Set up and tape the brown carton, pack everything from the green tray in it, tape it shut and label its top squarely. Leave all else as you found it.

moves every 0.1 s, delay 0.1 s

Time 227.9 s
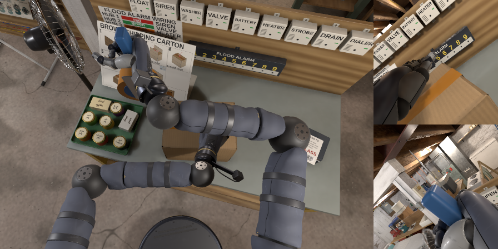C568 R450606350409509540539485591004t515510624i519520584m506538565r491533563l484528590e559633302 L525696325514591539473541413028t556396574i526359600m504346602r482355597l460378585e430664280

R466520495499500496500e472504506 L498507500i500497496
R466522495499501496500e470509504 L498509499
R471522495500500496500e472517502 L500507499
R477527496500500495500e476521501 L501508499e500505498
R479526496500500496500e479515500 L501507500i500501500e500509498
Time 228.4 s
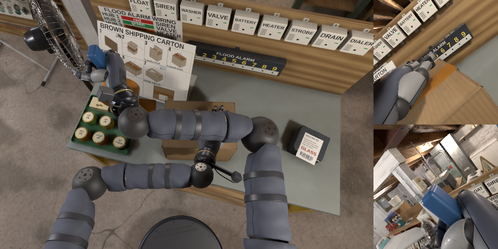C568 R432618348410514540538482591004t515510624i519520583m506538565r491533563l484528590e544639305 L524700325514591539473541413029t556396574i526359600m504346602r482355597l460378585e430665279

R478529496499500496500e480512499 L500510499i501498497e500514496
R479536497499500494500e483512498 L499509500i501497496e500515493
R481548498499500492500e487518497 L499514499
R487551499500500492500e490518497 L500517499
R493551500499500492500e494519496 L501516500
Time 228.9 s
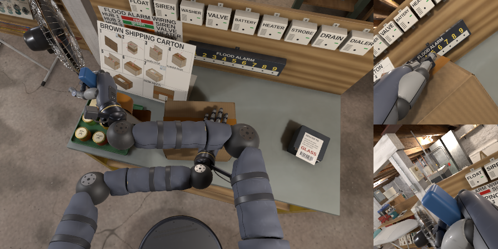C568 R421640347411523540536479591004t515510624i519520583m506538565r491533563l484528590e534648304 L524706325514591539473541413028t556396574i527360601m504346602r482355597l460378585e430672276

R497552498499500492500e497518496 L501512500
R498550496499500491500e498515496 L501508499i500498497
R499531497e498508498 L500506499i501499498
R501510499e499500500 Lr500501501
R501500500499500498500 Li501500499m501502502l500499500
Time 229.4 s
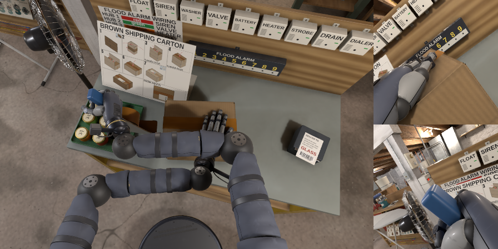C568 R420663346414533540534476591005t515510624i519520583m506538565r491533563l484528590e532658302 L524710325515590540474543413031t556396574i526356597m504345600r482354596l460377585e430674275

Li501500499r500502502
Li501500498m501502503l500500501
Li502500498m501503503l500501500
Li502501498r500502503l500499499
Ll500500499
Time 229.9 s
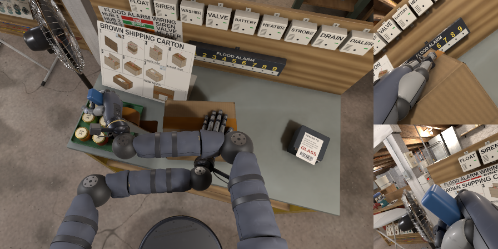C568 R420663346415533540533476591005t515510624i519520583m506538565r491533563l484528590e532657302 L524710325515590540474543414031t556396574i527356596m504346601r482354596l460377585e430674275

Lm500503504r500503503l500500499
R500499501 Lm500503504l500500499
Li500500499l500501501
Lm501504505r500503504
Li499500502
R507499499 Li499501503m501505505r500504505
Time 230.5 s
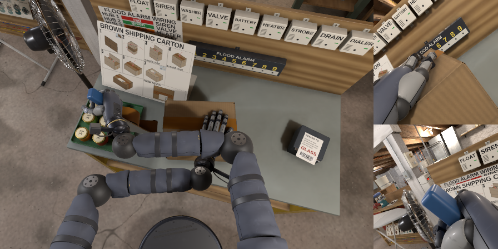C568 R420663347415533540533476591005t515510624i519520583m506538565r491533563l484528590e532657302 L524710325514590540474543413030t556396574i528357594m504345600r482354596l460377584e430674275

R517498498 Li499501503m501504504
R525498499e523510498 Li499502503m500504505
R527498499e525513496 Li499502503m500505505
R521495499500500499500e520504498 Li499501502
R512488500m499503498r499503497e511495501 Lm501504504
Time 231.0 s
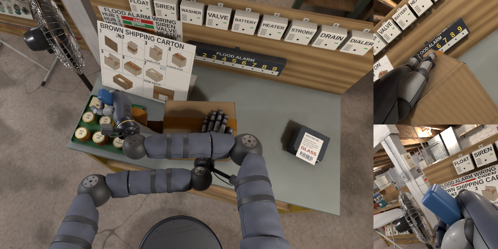C568 R428662346415533540533476591005t515510624i519520583m506538565r491533563l485528590e540661301 L525710325514590541474543414030t556396574i527357596m504346601r482355597l460377585e430674275

R506483500500500499500m499504498r499502496e506490503 Lm500504505r500504504
R504482500500500499500m498504498e504487504 Lm500505506
R505481501500500499500r498502494e504486504 Li499501501m500505505
R506481501500500499500m499503497r498501494e504488503
R505481500m500502496r498501493e504488503
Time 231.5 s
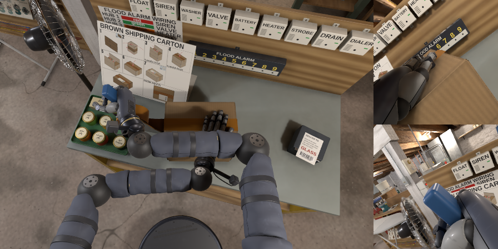C568 R432654345414530541535477591005t515509624i519520583m505539566r491533564l485528590e544658302 L525710325514590541473543414030t556396574i527356597m505347602r483355598l460377585e430674275

R505481500499499498500e504487503 Lm499505505r499503503
R505481500500500499500e504487503 Li500501502m499505506
R505481501500500500500e504488503
R506483501500500501500e505491502
R506485500e505493501 Li499500500r498503504
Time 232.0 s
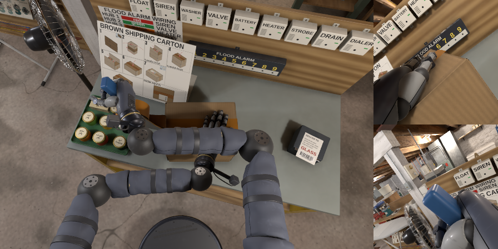C568 R434644345413526541536478591005t515509624i519520583m505539566r490532562l485528590e545655302 L525710325514590541473543414030t556396574i527356597m505347602r483355597l460377585e430674275

R506490500499500500500e506494501 Li500499500
R508495500499500501500e509497500
R508501501e509500499 Lm499505505r499503503
R507507501e508504498
R506510500e507505498 Lr499502502
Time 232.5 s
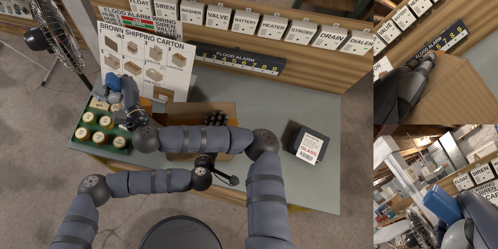C568 R438640345412523541536479591005t515509624i519520583m504539566r490532562l485528590e549654302 L525710325514590541473543414030t556396574i526356597m504347602r482355598l460377585e430674275

R507508500e508504498 Li500501500r499503503
R510505500500500500500e512501498 Li501500499
R515503500500500501500e516503496 Li501501500
R519501500499500503500e519504495 Li501500499
R521500500e521504494 Li500499498
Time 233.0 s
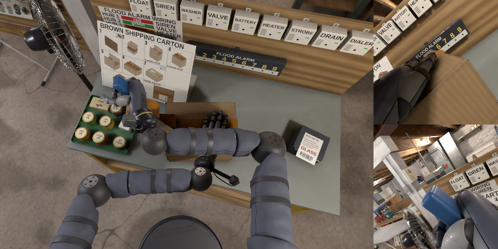C568 R443643345412523541536478591005t515509624i519520583m504539566r489532562l485528590e554655301 L525710325514590541473543414029t556396574i527357598m504347602r482356598l460377585e430674275

R517500500500500503500e517503495 Lr499502502
Re509503497
Li501499497
R499501502 Li501499497
Li501498496m500504505
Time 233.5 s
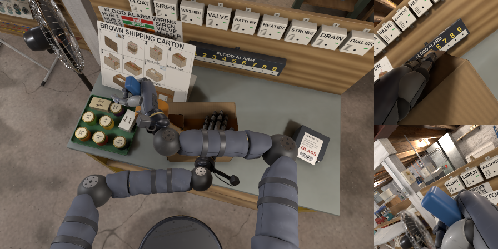C568 R450643345411522541536479591005t515509624i519520583m504539566r489532562l484528590e561656299 L525710325514590541473543414029t556396574i526357598m504347602r482356598l460377585e430674275

R509496500499499506500e508513494 L497503494498500501500i501498495e497507496
R525487497500498513500e522525485 L492498483498501501500i501497494e491515492
R537482495500497518500e529535477 L490494475498502501500i501497494m499504504e486512493
R541480494500497520500e526540472 L490492472498503501500i500497495
R541482496501498520500e521542469 L490493472499503502500i500498498m499503503r500499499
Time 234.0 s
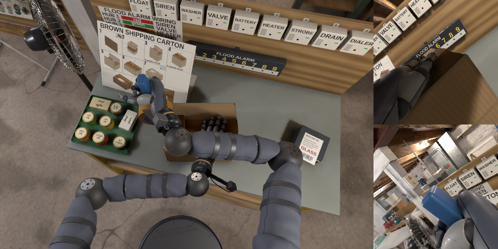C568 R458638344408510538536485592005t515509624i519520583m504539566r489532562l484528590e568663294 L522709319514591540471542414029t556396574i527355596m504349604r482357599l460378585e426678273

R539487498501499519500m502502496r502504499e516540468 L488497474499504501500i500499499m500498497r501498498
R537491500500500518500m503503496r503505500e511538468 L488500474498506501500m501496496
R536492500500500517500m503502495e505537468 L488501473498506501500
R537495500500500517500m503502495e501538466 L491502478499504500500
R539499500500500518500m501502494r500503496e496539462 L496504488499502500500
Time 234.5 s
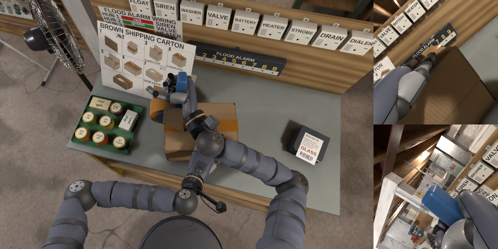C568 R480630342409480536538497593005t515509624i519520583m506539566r492535564l485528590e577683277 L516707304516592537463540416031t556396574i527354594m504347602r482356598l460378585e418679272

R541501500500501518500m500502494r498501494e491538461 L500505495
R541503500500501518500e485537461 L501505497
R531504500500501515500e485528470 L500506498
R514502501m498503498r498502495e492513486 L499508498
R502502501500500502500m497504498r497501494e495505495 L499508499
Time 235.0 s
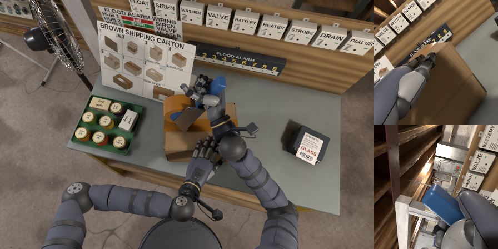C568 R501629342420453537538508592005t515509624i519520583m507539565r491535563l485528590e573701258 L515709300517592536461540417032t556396574i527354594m504345601r482355597l460377585e416681270

R501503501m497504498e495505496 Li500501501
R507504501500500501500r498501493e501503493 Lm500504504
R517504501500500502500m499503496r499501492e508502489 Lr500503504
R525504501500500502500m501502494r500501492e510502485 Li499502502
R528504501500500502500e513501484 Li499503503r500504505
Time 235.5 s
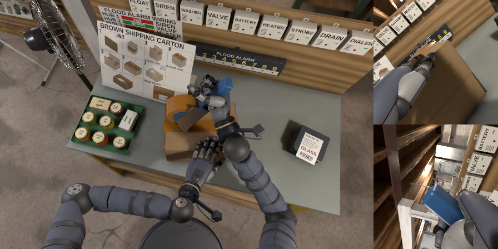C568 R506629342422450537537510592006t515509624i519520583m504540566r490534563l484528590e573703255 L515710300517591537461541417032t556396574i527354594m504344599r482353595l460377585e416681270

R528505501500500502500e517498485 Li499504504l500501501
R528505502501500503500m501501498r500503497e519496485 Li499504504
R528505502501500503500m502501497r500503498 Lm500504505l500501502
R528505502500500502500m502502496
R529504501500500502500 Lm500504505
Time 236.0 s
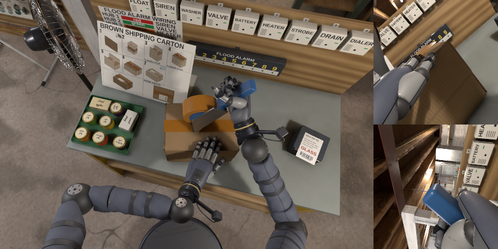C568 R521631342426444537536513592006t515509624i519520583m506540566r491534563l485528590e580702247 L515710300517591537461541418031t556396574i527356595m504345599r482354596l460377585e416682270

R529504501500500502500m501502494r499502495 Lm501505506l499500500
R528505501501500502500m499501494r499501494 Li500502503m501506506r501504504l500499499
R527505501501500502500 Lm501506507
R528505501500500503500 Li500503504r501504505l500499499
R528505501500500502500 Li500504505r501504505l500499499
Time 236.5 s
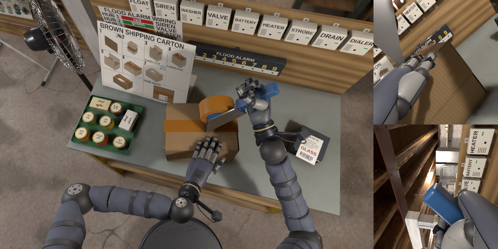C568 R537633342430439537535515592005t515509624i519520583m506539565r491534563l485528590e588699239 L515710300518591538461542418031t556396574i527356595m504346600r482354596l460376585e416682270

R528505501501500502500 Lm500506507r500505505
R528506502501500502500 Li499504505m500506507r500504504
R528506502500500502500 Lm500506507r500504504
R527506501500500502500 Lm500506506
R527506501501500502500 Li500503503m500505505
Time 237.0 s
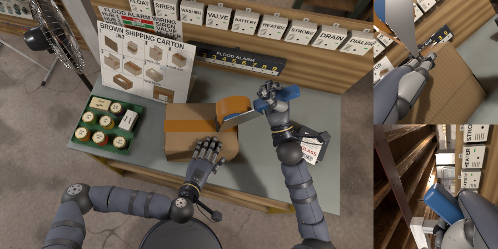C568 R553634342435434537534518592005t515509624i519520583m505539565r491534563l485528590e595694232 L515710300518591538461542418030t556396574i527356597m504346602r482355597l460376584e416682270

R527506502501500502500e512488491
R528507502500501501500e514486491 Lm500506506
R527507501500501501500e514485491 Li499504504
R527507501501500502500e513485493
R527507502501500502500m500502498r499503496e513484494
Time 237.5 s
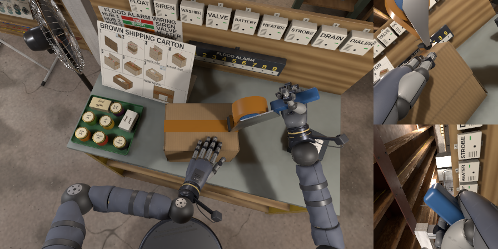C568 R568637342440429537533521592005t515509624i519520583m505539565r491533563l485528590e601689227 L515710300518591538461542418030t556396574i527357597m504346601r482355597l460376584e416682270

R524507502500500502500m500503497r499502496e512485495 Lm501506507
R519505501500500503500e508490497 Lr501504504
R514506501501500505500r499502495e502497498
R508508501500500505500m500502495r500502494e497504500
R499506500500500505500m500502494r500501493e493509500 Li500503504r501504504
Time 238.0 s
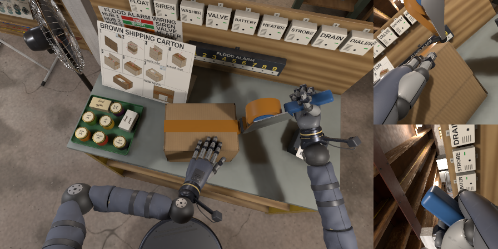C568 R580640342446425537531523592006t515509624i519520583m505540566r490534563l484528590e605683224 L515710300518591538461542418029t556396574i526357597m504347602r482356598l460376584e416682270

R489495500500500505500e490513503
R487493501500500504500e490512504 Lm501506506r501504505
R492505501m501501497r500503497 Li500503503
R496514500m501502496 Lm501506506
R498518500m502502495r501503497 Lr501503504
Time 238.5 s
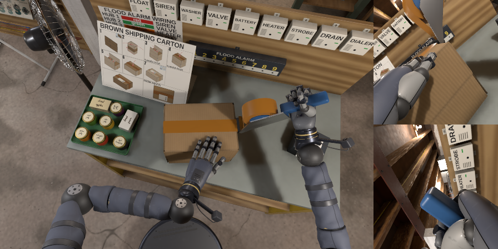C568 R577642342448423536531523592005t515509624i519520583m505539566r490534563l484528590e602687225 L515710300518591538462542418029t556396574i526357597m504347602r482356598l460376584e416682270

R498518501m502502494r501502495
R498518501m502501493r501502494 Lr501503503
R498518501m501501492r501501493
R498518500 Lm502506506
R498518500
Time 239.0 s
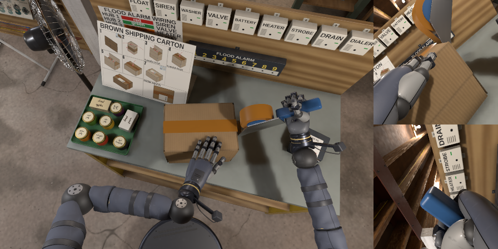C568 R577652342448423536531523592005t515509624i519520583m506539566r491534563l485528590e601688224 L515710300518591538462542418030t556396574i526357597m504347602r482355598l460376584e416682270

R498518501
R493511501499500502500 Lr502503503
R485499500499500498500
R479490500499500495500
R478487500500500494500
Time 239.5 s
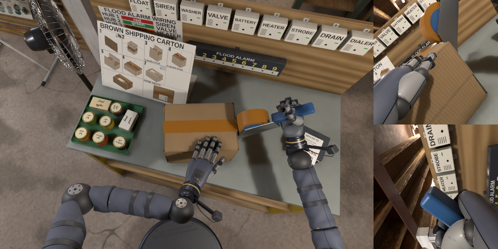C568 R575659342444425537532522592005t515509624i519520583m506539566r491534562l485528589e601689224 L515710300518591538462542418030t556396574i526357597m504347602r482355598l460376584e416682270

R482490500500500496500
R489496501 Li501502503
Lm503506507
hold
hold
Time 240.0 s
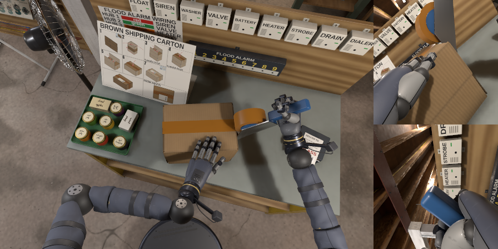C568 R569655342436432536534517593005t515509624i519520583m506539565r492534562l485528589e602687225 L515710300518591539463542418030t556396574i526356597m503347602r482355597l460376584e416682269

R487497501499500500500 Li501502502
R478493500499500496500
R473492500499500495500 Li502502501
R478493501499501497500 Lm504506506
R505493501 Li502503502
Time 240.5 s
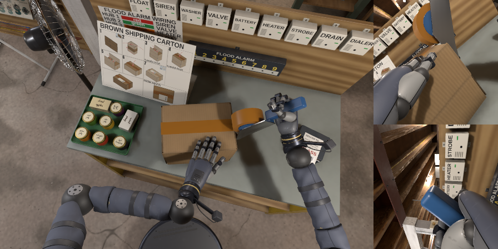C568 R562653342429439536535514593005t515509624i519520583m506539565r492534562l485528589e603686226 L515710300518590539463543417030t556396574i526356597m503346602r482355597l460376584e416682269

R532490500499501505500 Li501503503
R534476500499501507500e510486496 Li501502502
R521461501
R512453501500500504500 Li500502502
R509453501
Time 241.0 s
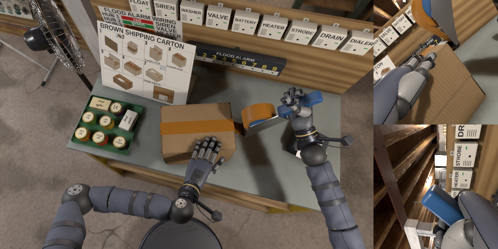C568 R572642342430438536535515592005t515509624i519520583m506539565r492534562l485528589e609678225 L515710300518591539463542417030t556396574i528357596m504346602r483355597l460376584e416682269

R509453500 Lm504507507r500503504
R510456500500501503500 Li500501502m503507507
R507473500
Li499502503
R500499501499500501500 Li499503504r500502503
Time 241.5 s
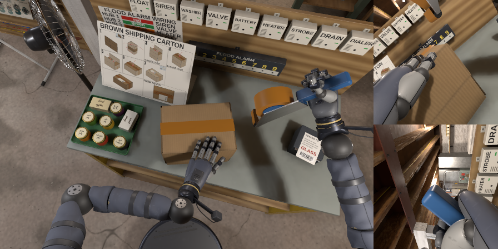C568 R577620342433436536535516592005t515509624i519520583m506539565r492534562l485528589e613668227 L515710300518591538463542417030t556396574i527356596m504347602r483355598l460376584e416682270

hold
L501503500r500503504
R501500501 L500490502498504503500r500506506
L500476505499507504500i500502502m504507507r500503502
L498465513502514507500i500500499m501502503r500499499
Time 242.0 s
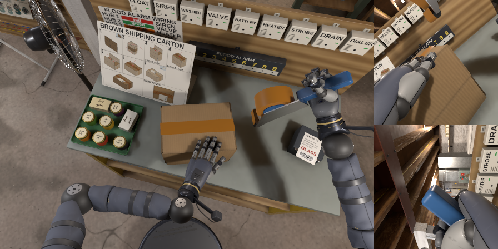C568 R577620342433436537535516592005t515509624i519520583m506539565r492534562l485528589e614668227 L515708300517591538460542418027t556396574i526358599m506350605r483358601l460376584e416681270

L494460519505522509500i500498497m498495496r500496495e477452520
Re502496499 L489459524508528510500m497494494e467441517
L485460528509530511500r500498497
L480463532509529510500r499497497
L476467533507526508500
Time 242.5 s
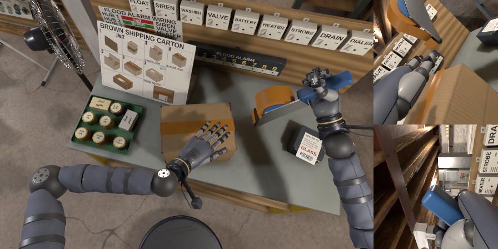C568 R577620343433436537535516592005t515509624i519520583m506539565r492534562l485528589e614667227 L511688312518590541425539447029t556396574i526357597m505348603r483358601l460376584e403655279

R500499499 L472473532504519505500r500497497
R499499499499500501500 L471478530500513503500r500498498e483438491
R493499501498501502500 L471483525496506502500r500499498e491447491
R487499504496503502500 L472484522492501501500e492473492
R481500506494505503500 L472485518486498500500r500501500e489504495
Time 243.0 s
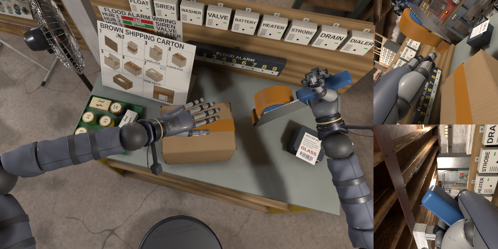C568 R576620343434435538535518592005t515509624i519520583m506539565r492534562l485528589e613669227 L497674328521590539409532476029t556396574i526357597m505347602r482354597l460376584e391623276

R475501508493506503500 L471483514479497499500r500501501e489518497
R467501510491506503500 L469481509472496498500e496513500
R462501511489507504500e448546539 L469476505467495497500e501504501
R455501511487507504500 L473471502465494496500e506499503
R449500510485507503500 L477469499465493496500e510494504
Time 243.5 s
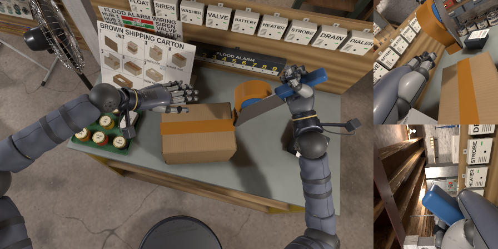C568 R562621349442439554544532584005t515509624i519520583m506539565r492534562l485528589e593694242 L481664334522597499411520458029t556396574i526357597m505347602r482355597l460376584e388626274

R445497509483504499500e448510553 L480470497468494495500e511494505
R443494507482500493500e464492552 L483473498472494495500e510495504
R446489502485492484500m498503499r498503497 L489484498483496497500
R454486495489484477500m498504499r497503498 L497494498494499500500
R463486487495476475500i500499498m497504499r496503498
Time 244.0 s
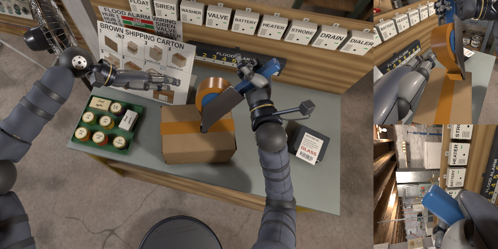C568 R531620354438463569551548572005t515509624i519520583m506539565r491534562l485528589e573694268 L471650332533582454417501444029t556396574i526357597m505347602r482355597l460376584e392624276

R467487482501469476500m499503497r497502496
R463489479508466481500m500502495r499502494
R456491476513465487500m502501493r502501493l503500499
R452494476517467493500
R452495476519471497500 L498500500
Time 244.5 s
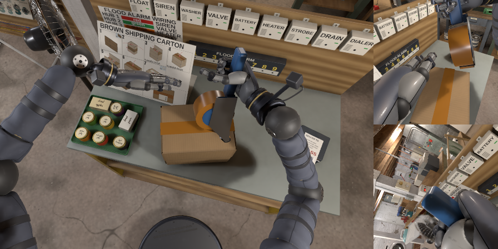C568 R508615342403492523521524595006t515509624i519520583m504540566r489534563l484528590e585678275 L472649331532582453417500444029t556396574i526357597m505347602r482355597l460376584e393624277

R455497477520475500500m500501498r500503496
R460498479520478502500m500502497
R475498487513487503500m500503496
Rm501502495r501502495
R501499500500499500500m501502494r501502494
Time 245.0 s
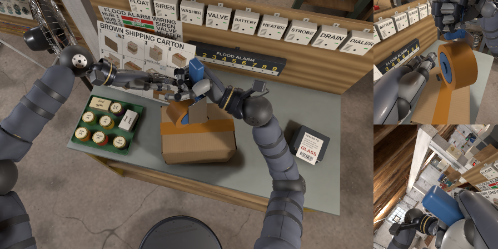C568 R485614330403493479479491597006t515509624i519519583m505540566r490535563l485528590e574683279 L472649331532582453417500444029t556396574i526357597m505347602r482355597l460376584e393624276

Rm501501493r501501493
R502499500500500499500
hold
Lt508506503i499503504m500501501r500500501
Lt522530519i498514515m499510510r501505505l500501501
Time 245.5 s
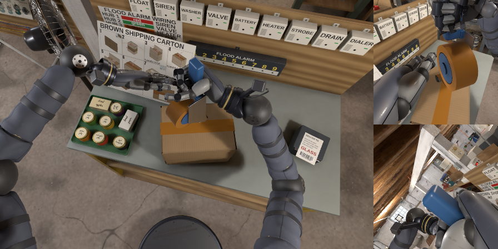C568 R486614330403493478479490597005t515509624i519519582m506539565r491534562l485528590e574683279 L472649331532582453417500444029t556396574i526357597m505347602r482355597l460376584e393624276

R500499499500500499500 Lt516559537i496523520m499527518r502512512l503505507
Lt484584546i496531522m499539520r504526519l507512513
Lt445587533i497522513m500531513r504525517l509514513
Lt444561514i498515507m500518505r503524512l509514512
Lt467533500m500509501r501514505
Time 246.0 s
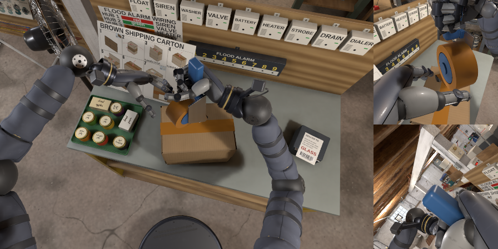C568 R486614330403493478478490597005t515509624i519519582m506539565r491534562l485528590e574683279 L472649331532582453417500444078t554480623i522388622m504385624r486378616l467386595e393624276

Lt488513497r501508502
Lt494504499l501501501
Ll501502501 B500500494
Ll501501501 B500500482
Ll500499500 B500500468
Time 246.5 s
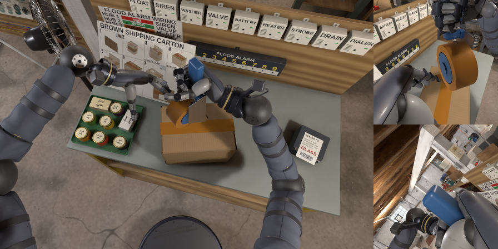C568 R486614330403493478479490597005t515509624i519519582m506539565r491534562l485528590e575683279 L472649331532582453417500444096t516512623i521394624m504393625r488392621l472396602e393624277

R503499499 B500500454
R504499499500501499500 L504500500 B500500443
B500500435
R502499498 B500500430
L500499498 B500500427
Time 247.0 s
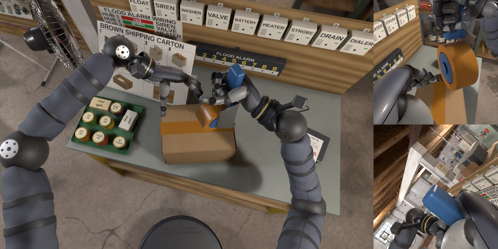C568 R511614328400493497498491600005t515509624i519519582m506539565r491534562l485528590e589682261 L497650332523582448408500460096t515512623i521394624m504393625r488393621l472397603e410624292

B500500428
B500500433
B500500440
B500500449
B500500461
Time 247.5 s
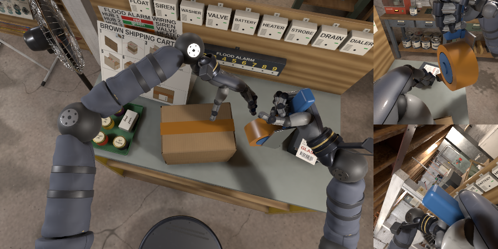C568 R545614316403493523523491597005t515509624i519519582m506539565r491534562l485528590e602682232 L533649324508582444401500485096t515512623i521394624m504393625r488393621l472397603e437624309

R497499500 L497499501 B500500475
R497499501500499499500 B500500489
R496499501 L496500501
hold
hold
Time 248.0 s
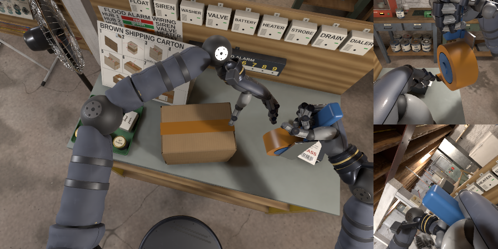C568 R554615311405493530531490595005t515509624i519519582m506539565r491534562l485528590e605682222 L543649320503582443400500494096t515512623i521394624m504393625r488393621l472397603e447624312

hold
hold
hold
hold
hold
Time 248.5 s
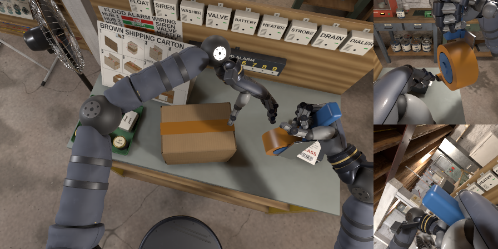C568 R554615311405493530531490595005t515509624i519519582m506539565r491534562l485528590e605683223 L543649320504582443400500493096t515512623i521394624m504393625r488393621l472397603e447624312

hold
hold
hold
hold
hold
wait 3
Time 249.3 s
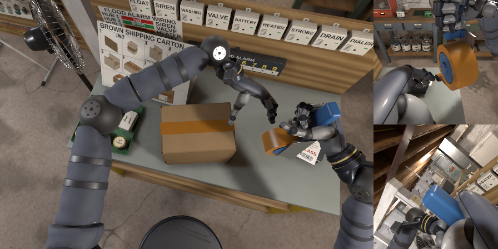C568 R554615311405493530531490595005t515509624i519519582m506539565r491534562l485528590e605683223 L542650320504582443400500493096t515512623i521394624m504393625r488393621l472397603e447624312

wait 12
R501520499 L498499498501500500500t500488501i500512501m500508500r500508500l500506503
R502542499 L497499498502499500500t500484501i500517501m500512500r500513500l500510505
R503553499 L497499498502499500500t499486501m500512500r500513500l500510505
R503555500 L497499498502499500500t499488500i500512500m500512500r500513500l500512503
R502557501 L497500499t500488500i500506500m500512500r500513500l500511502
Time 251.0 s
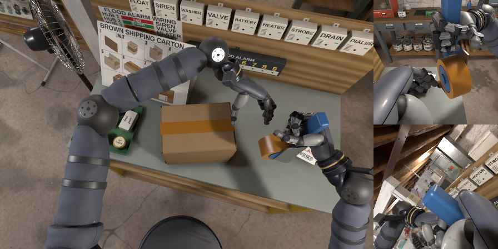C568 R555630311405494530531490595005t515509624i519519582m506539565r491534562l485528589e601691215 L542649319504583445400500493075t515497624i521410625m504404625r488404621l472406608e445623313

R500558500 L498501501501499501500t500495500i500506500m500512500r500512500l500506500
R498558500 L500501502500499501500t500496500i500505500m500505500r500505500l500503500
R497556500 L502500501498500500500t500497500m500505500r500504500
R496553500 L503499500497502499500t500492499i500504500m500501500
R496547499 L503499500497502499500t500499500i500501500m500503500l500501500
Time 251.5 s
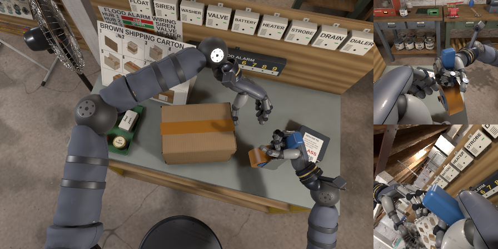C568 R555662311405493530531490595005t515509624i519519582m506539565r491534562l485528590e589704202 L541650320504583445400499491054t515487625i521420625m504418625r488418621l472417609e445623313

R497527499 Lt500493500i500505500m500503500
R498508499 L500500500t500502500i500499500m500501500
Lt500502500i500499500
hold
hold
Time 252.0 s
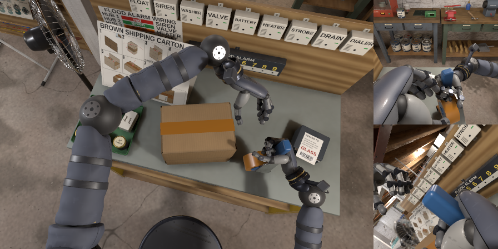C568 R554675311405493530531490595005t515509624i519519582m506539565r491534562l485528590e582708199 L542650320504582443400500493048t515484624i521421625m504421625r488420621l472418609e447624313

hold
R500503500499501499500 L517506494
R500507500500502499500 L534513489
R502509500500502499500 L542516487e536505494
R503509500500502499500 L543516487e538505492
